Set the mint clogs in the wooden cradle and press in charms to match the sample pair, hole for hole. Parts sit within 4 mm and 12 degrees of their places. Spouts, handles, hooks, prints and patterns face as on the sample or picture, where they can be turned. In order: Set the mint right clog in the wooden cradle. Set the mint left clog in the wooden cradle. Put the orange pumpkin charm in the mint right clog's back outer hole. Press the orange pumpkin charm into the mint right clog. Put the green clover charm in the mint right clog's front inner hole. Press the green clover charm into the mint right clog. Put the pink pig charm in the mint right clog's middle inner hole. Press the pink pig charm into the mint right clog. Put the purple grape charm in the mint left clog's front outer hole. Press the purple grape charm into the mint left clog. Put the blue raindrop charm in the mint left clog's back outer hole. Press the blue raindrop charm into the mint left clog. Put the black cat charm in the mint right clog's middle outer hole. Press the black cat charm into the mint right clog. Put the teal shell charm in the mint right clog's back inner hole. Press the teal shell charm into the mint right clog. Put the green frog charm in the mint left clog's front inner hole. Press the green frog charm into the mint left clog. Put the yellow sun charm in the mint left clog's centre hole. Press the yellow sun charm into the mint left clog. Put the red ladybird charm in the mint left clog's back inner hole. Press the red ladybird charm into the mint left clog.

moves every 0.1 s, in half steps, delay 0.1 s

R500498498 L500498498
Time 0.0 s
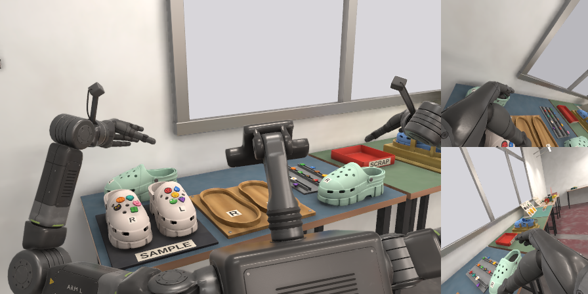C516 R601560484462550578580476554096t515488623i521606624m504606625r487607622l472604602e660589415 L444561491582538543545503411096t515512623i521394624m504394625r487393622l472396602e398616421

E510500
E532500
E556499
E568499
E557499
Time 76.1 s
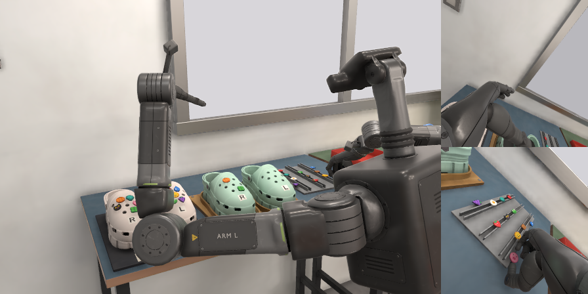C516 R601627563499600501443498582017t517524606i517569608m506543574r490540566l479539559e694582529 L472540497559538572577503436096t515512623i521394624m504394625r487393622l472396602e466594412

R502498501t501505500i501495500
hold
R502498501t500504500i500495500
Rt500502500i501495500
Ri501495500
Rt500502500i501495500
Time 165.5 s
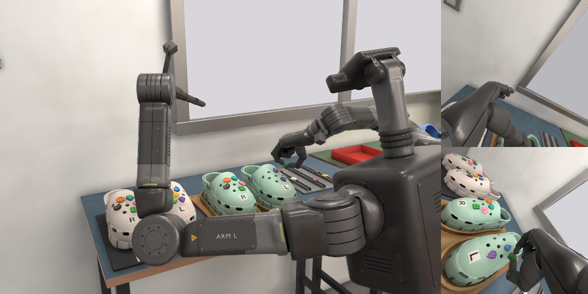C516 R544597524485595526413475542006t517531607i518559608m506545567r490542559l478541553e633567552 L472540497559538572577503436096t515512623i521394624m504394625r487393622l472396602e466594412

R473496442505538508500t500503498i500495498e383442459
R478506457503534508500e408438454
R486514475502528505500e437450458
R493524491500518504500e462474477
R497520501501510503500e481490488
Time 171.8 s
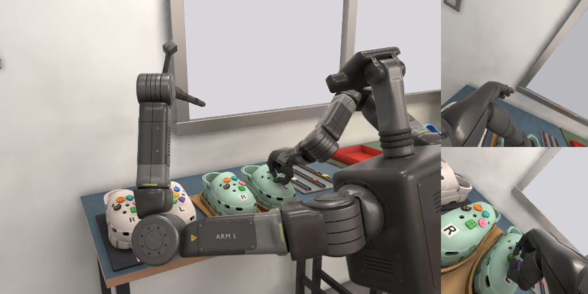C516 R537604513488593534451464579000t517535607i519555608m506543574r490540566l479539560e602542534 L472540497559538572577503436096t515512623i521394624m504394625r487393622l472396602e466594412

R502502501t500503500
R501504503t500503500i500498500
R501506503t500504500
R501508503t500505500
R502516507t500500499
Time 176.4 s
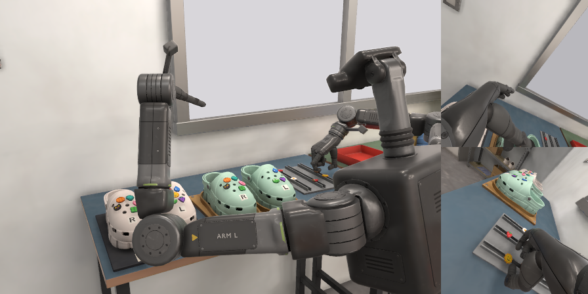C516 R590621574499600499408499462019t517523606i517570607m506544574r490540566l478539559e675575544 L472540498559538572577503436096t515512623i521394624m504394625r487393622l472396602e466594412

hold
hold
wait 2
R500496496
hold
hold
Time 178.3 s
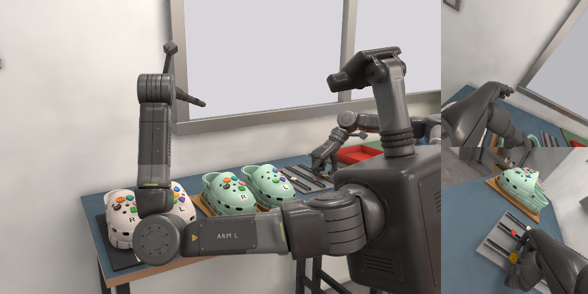C516 R590626573499600499408499461018t517524606i517569607m506544574r490540566l478539559e675577543 L472540497559538572577503436096t515512623i521394624m504394625r487393622l472396602e466594412

Rt500502500i500495500
Ri500495500
Rt500502500i500495500
Rt500499500i500499500
Rt500502499i500498499m500500498r500500498l501500499
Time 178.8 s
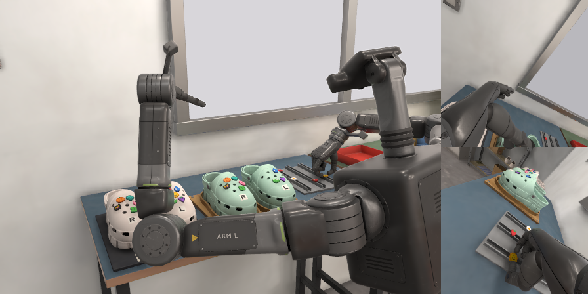C516 R590626573499600500408498461010t517528607i518562608m506544574r490540566l478539559e675577543 L472540497559538572577503436096t515512623i521394624m504394625r487393622l472396602e466594412

Rm500500497r500500497l501500497
Rt501504499i501497499m500500497r500500497
Rt500503499m500500497r500500497l500500497
Rm500500497r500500497
Ri500496498m500500497l500501498
R501498498
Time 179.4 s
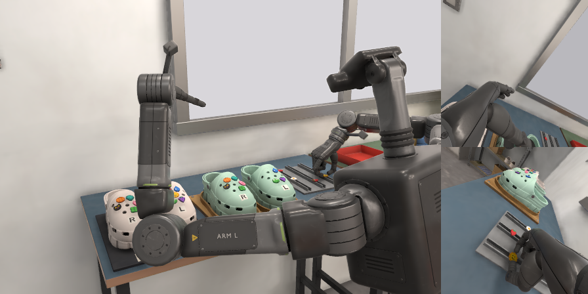C516 R590626573499600500408498461009t518529607i518563608m506544570r490540561l479539555e675577543 L472540497559538572577503436096t515512623i521394624m504394625r487393622l472396602e466594412

R501486498m500500498r500501498l500501499
R499472497500502500500
R493466491501510503500
R488470482502518505500
R477472470503528508500
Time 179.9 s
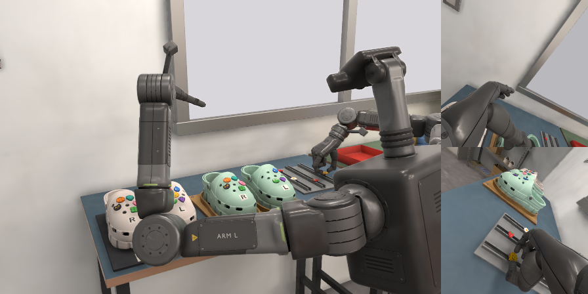C516 R589622573498600500407498463009t518529607i518563608m506544567r490541559l478541554e676576543 L472540498559538572577503436096t515512623i521394624m504394625r487393622l472396602e466594412

R467470457503534510500
R460468448503538510500e520488488
R457468445503540510500
R453470443503540510500
R451472443503542510500
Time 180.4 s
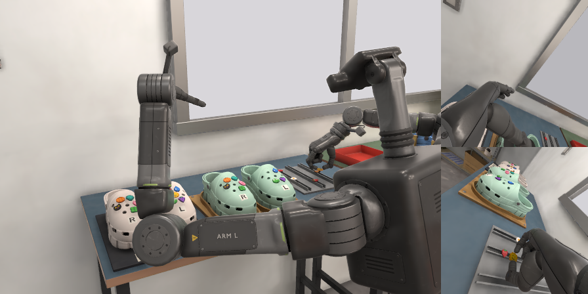C516 R581615564492600504401493489009t518529607i518563608m506544567r490541559l478541554e681574540 L472540497559538572577503436096t515512623i521394624m504394625r487393622l472396602e466594412

R451472443503542510500
R452470441503542510500
R450470440502540511500
R450472440502540511500
R450472440502542511500e441450520
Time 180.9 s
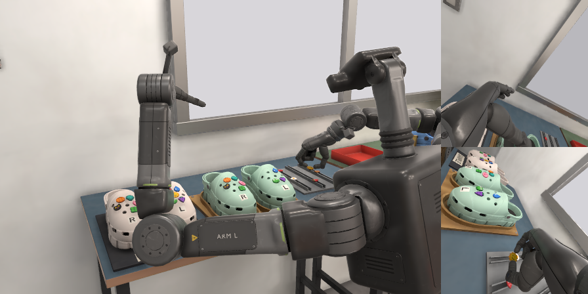C516 R569609551487599510404485522009t518529607i518563608m506544567r490541559l478541554e678570541 L472540497559538572577503436096t515512623i521394624m504394625r487393622l472396602e466594412

R450472440503542510500e425442522
R450472440503542510500
R450474440503542510500
R451474443502542511500
R451474443504542512500
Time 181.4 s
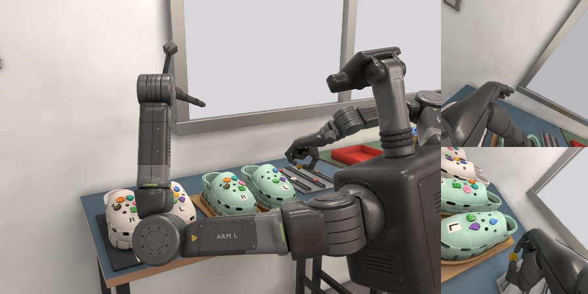C516 R557603537484597517418477552009t518529607i518563608m506544567r490541559l478541554e659557546 L472540497559538572577503436096t515512623i521394624m504394625r487393622l472396602e466594412

R451478444503540510500e365436489
R451480443503540510500e360434474
R453482445503542510500
R456486449503542510500
R460494459503536510500
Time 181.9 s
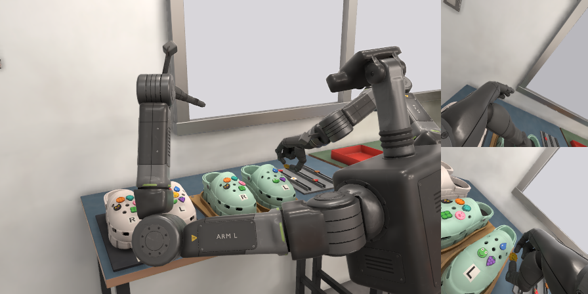C516 R545598524483595526442469575009t518529607i518563608m506544567r490541559l478541554e628543543 L472540497559538572577503436096t515512623i521394624m504394625r487393622l472396602e466594412

R467500470503530508500
R479506483502522505500e437488469
R490510492500516504500e463486475
R498508499
R502504501499504502500
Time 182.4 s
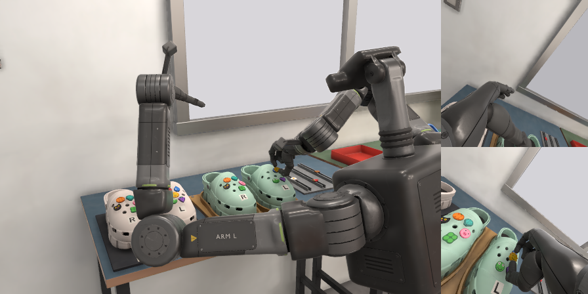C516 R538599518484594532462465586009t518529607i518563608m506544567r490541559l478541554e608538534 L472540497559538572577503436096t515512623i521394624m504394625r487393622l472396602e466594412

hold
hold
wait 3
R504498501
hold
hold
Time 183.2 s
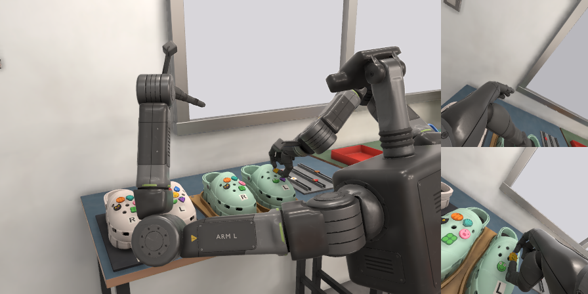C516 R538599518484594532464465586009t518529607i518563608m506544567r490541559l478541554e607537534 L472540497559538572577503436096t515512623i521394624m504394625r487393622l472396602e466594412

hold
R500508504501498498500
R499516508501496496500
R498522510
R499518508
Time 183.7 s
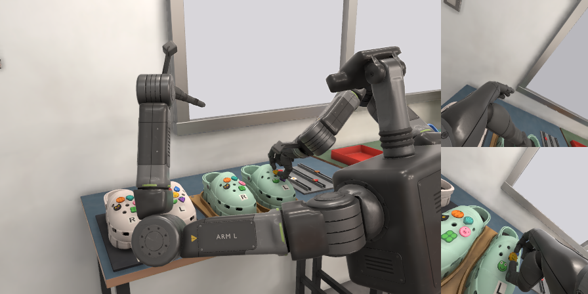C516 R537601519485594532462465586009t518529607i518563608m506544567r490541559l478541554e607538534 L472540497559538572577503436096t515512623i521394624m504394625r487393622l472396602e466594412

R500510504500498500500
hold
hold
hold
Ri501497499
Rt500501500i500499500
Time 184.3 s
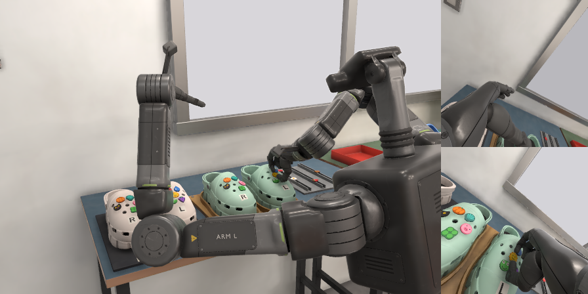C516 R537603520485594532461465585009t518529607i518563608m506544567r490541559l478541554e607540535 L472540497559538572577503436096t515512623i521394624m504394625r487393622l472396602e466594412

Rt500499500i500501500
Rt500498500
Rt500497500i500502500
Rt500497501i500503500
Rt499495501i499505500
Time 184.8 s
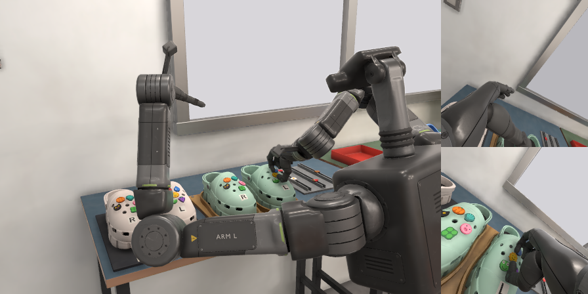C516 R537603520485594532461465585011t518528606i518564608m506544567r490541559l478541554e607540535 L472540497559538572577503436096t515512623i521394624m504394625r487393622l472396602e466594412

Rt499495501
Rt500495500
hold
hold
R504496500
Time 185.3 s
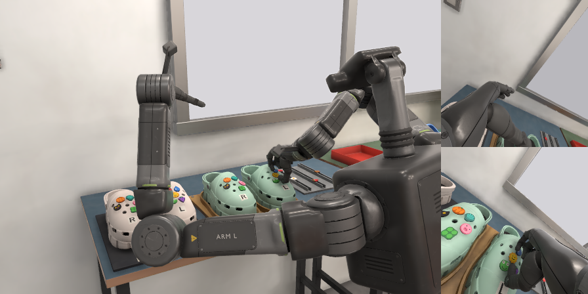C516 R537603520485594532461465585019t517522606i517568608m506544567r490541559l478541554e607540535 L472540497559538572577503436096t515512623i521394624m504394625r487393622l472396602e466594412

R505492498
R504488495t500500501
R504486495t500503500m500500503r500500502l500499502
Rm500500505r500498503l500499504
Rm500500506r500498503
Rr500499503l501499503
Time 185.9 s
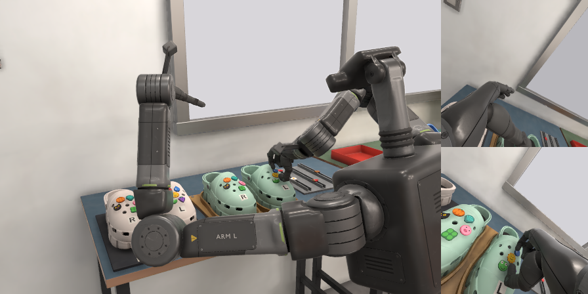C516 R537602519485594532461465585017t517524607i517569608m506544570r490540561l478540556e607539535 L472540497559538572577503436096t515512623i521394624m504394625r487393622l472396602e466594412

Rm500500502l501500502
Rm500500501r500500502
Rt501505500i501495500m500500501r500501503l500500501
Rr500501502
Rt500504500i501494500
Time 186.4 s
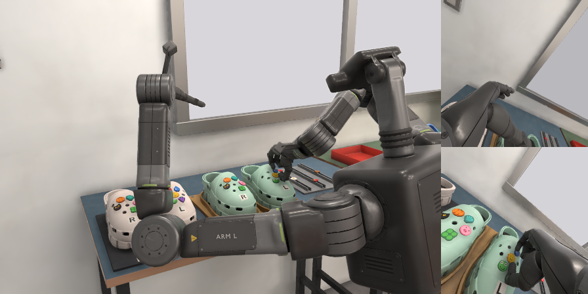C516 R537602519485594532461465585013t518527607i517566608m506544574r490540566l479539559e607539535 L472540497559538572577503436096t515512623i521394624m504394625r487393622l472396602e466594412

Rt500502500i501494500
Ri501495500
Rt500502500i500494500
Rt500503500i500495500
Rt500504500i500494500
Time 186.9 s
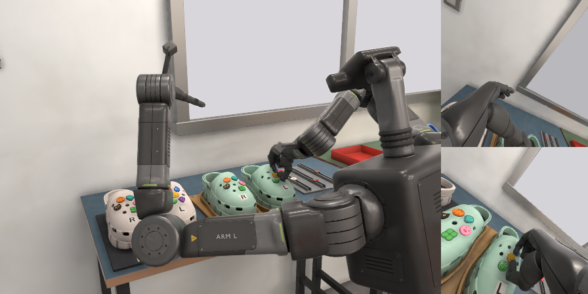C516 R537602519485594532461465585004t518531607i518557608m506544574r490540566l478539559e607539535 L472540497559538572577503436096t515512623i521394624m504394625r487393622l472396602e466594412

Rt500504499i501494499
Rt500504499
Rt500503500
Rt500503500
Rt500503500
R502500501t500505500
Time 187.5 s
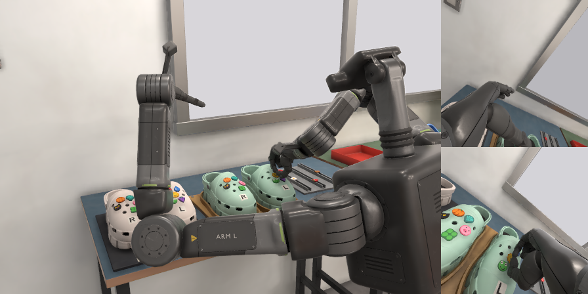C516 R537602519485594532461465585000t518537607i519551608m506544574r490540566l478539559e607539535 L472540497559538572577503436096t515512623i521394624m504394625r487393622l472396602e466594412

Rt500505500
Rt500502499i500498499
R502500501t500502498i500497498m500500498r500500498l501500498
Rm500500497r500500497l501500497
Rm500500497r500500497
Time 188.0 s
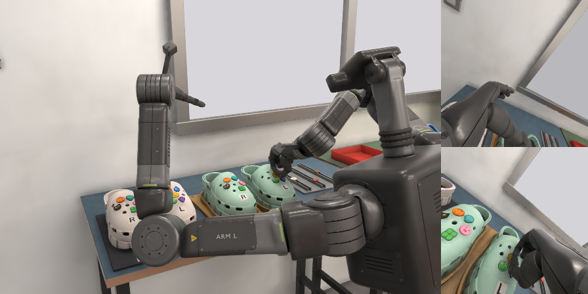C516 R537602519485594532461465585000t517540607i519551608m506544574r490540566l479539559e607539535 L472540497559538572577503436096t515512623i521394624m504394625r487393622l472396602e466594412

R502500501m500500497r500500497l500501498
Rm500500497r500501498
Rl500501499
R503500499r500501499
R502502501l500500499
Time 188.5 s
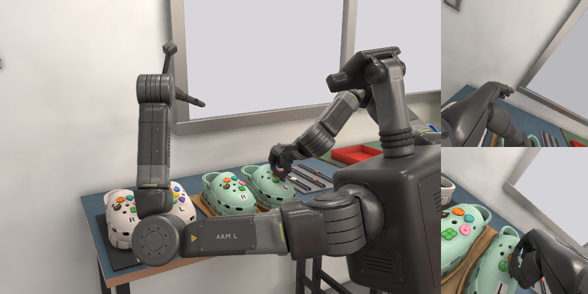C516 R537602520485594532461465585000t517540606i519551608m507544569r490541561l479540556e607540535 L472540497559538572577503436096t515512623i521394624m504394625r487393622l472396602e466594412

R504504501
R503506503
R500510504t501501499
R500520506t501505497i501495497e491508501
R499528508t502515491i503487491
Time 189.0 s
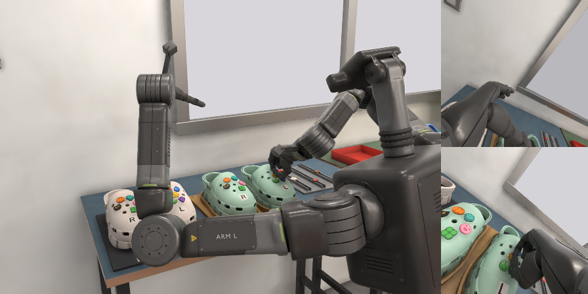C516 R537603520485594532461465585000t517540606i519551607m507544569r490541561l479540555e607540536 L472540497559538572577503436096t515512623i521394624m504394625r487393622l472396602e466594412

R498536512t504522486i505481486m500500498r499500498l500501499
R498540512t504522485i505480486m500500497r499500497l500501498
Rm500500497
R499530508t504522486m500500497r500501498l500501498
R502512501r500501498
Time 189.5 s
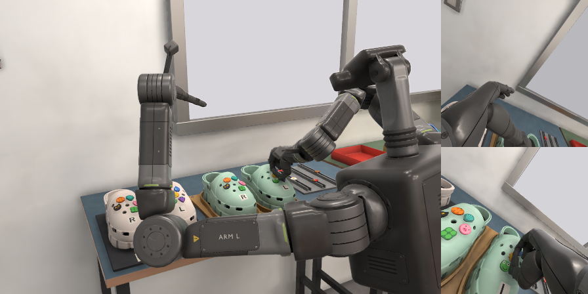C516 R537604520482593533462462585000t518540604i520551605m507544566r490541558l478541553e607541536 L473540496559538572577503436096t515512623i521394624m504394625r487393622l472396602e466594412

R504502500m500501498
R504502500r500501499l500500499
Ri505480485r500501499
Rt504522484
Ri505480484
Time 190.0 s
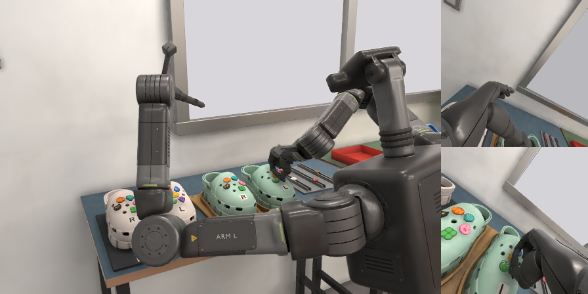C516 R537604520484593532461465585000t517541606i519550607m507545563r490543556l478542551e607540536 L471540497559538572577503436096t515512623i521394624m504394625r487393622l472396602e466594412

R503502499i505481484
R504490495t503514491i503489491m500500502r500499502l501500501
R507474492498498499500t500498498i499506498m500499507r500499504l501499503
R513460501499488497500t499485502i497519501m500499506r500497507l501498507e540480503
R518458515498478495500t499482502i497520502m499499508r500498507l500498504
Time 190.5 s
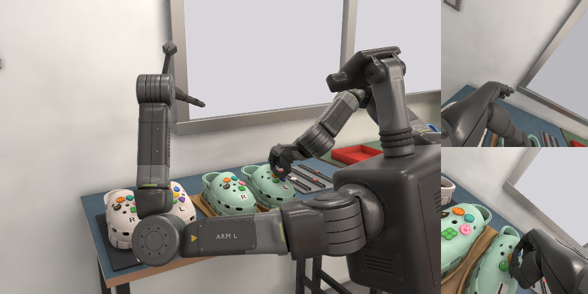C516 R537602520485594531461465585000t517541605i519551606m507544566r490542558l478541552e608540535 L472540497559538572577503436096t515512623i521394624m504394625r487393622l472396602e466594412

R521472540497468492500
R520490559495464492500m500500504l500500502
R518506576495462492500r500500502
R518514582495460492500
R519520584495460490500l501500501
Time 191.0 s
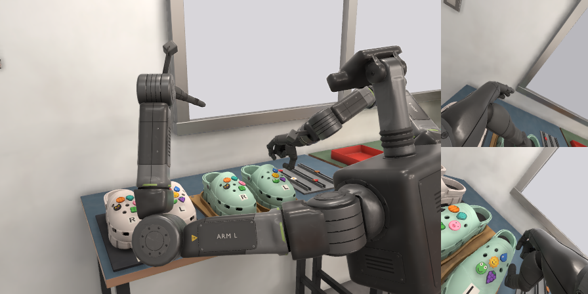C516 R541597529484596525440471574019t517523607i517571608m506543574r490540565l478540558e628542543 L472540497559538572577503436096t515512623i521394624m504394625r487393622l472396602e466594412

R517522584495460490500e595554522
R516526586495460490500e579550513
R515528587495460492500e565546508
R515528587495460492500
R515530587495460490500
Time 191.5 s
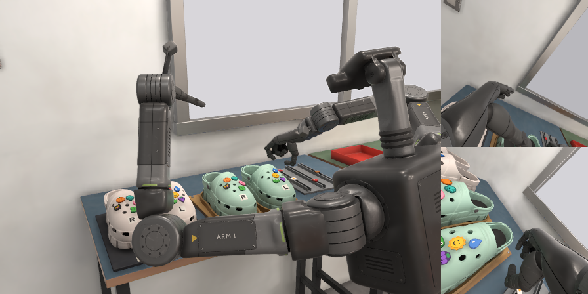C516 R544603549486598515417480551020t516523607i517571608m506543574r490540566l479540559e649555548 L472540497559538572577503436096t515512623i521394624m504394625r487393622l472396602e466594412

R515530589495458490500
R513530589497460490500
R515532589497460492500
R514532587497460490500
R513534582495458490500
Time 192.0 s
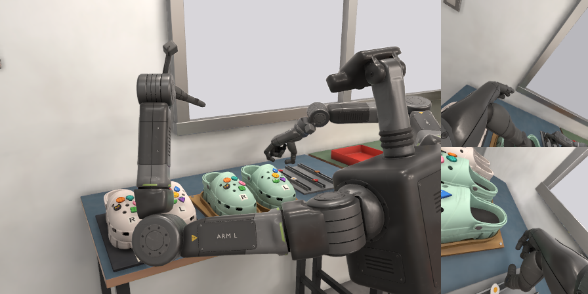C516 R547611570490599507403489523020t516523607i517571608m506543574r490540566l479540559e653564550 L472540497559538572577503436096t515512623i521394624m504394625r487393622l472396602e466594412

R512532575495460490500
R511530566497464492500
R509526555498468495500
R506520534500476496500
R504516517499484497500
